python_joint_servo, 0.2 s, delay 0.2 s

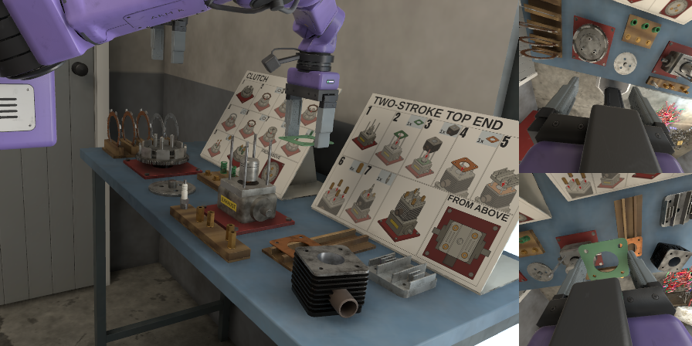R joints 118 41 60 88 -41 -95 71, 561 -232 196, 1 0 -100, -5 -100 0, 77. L joints 155 28 30 100 -12 -87 58, 488 203 304, 0 0 -100, 0 -100 0, 94. Torso joints 783. Base. Camera -61 -867 371, 61 75 -28, 79 -61 8
right.servo_j([2.052, 0.724, 1.039, 1.537, -0.711, -1.666, 1.241])
right.gripper.move(0.077)
left.servo_j([2.708, 0.482, 0.530, 1.748, -0.201, -1.519, 1.020])
left.gripper.move(0.094)
torso.move(0.783)
base.move(0.000, 0.000, 0.000)

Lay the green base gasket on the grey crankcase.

right.servo_j([2.140, 0.581, 1.065, 1.652, -0.613, -1.653, 1.456])
right.gripper.move(0.066)
left.servo_j([2.707, 0.480, 0.532, 1.745, -0.200, -1.520, 1.020])
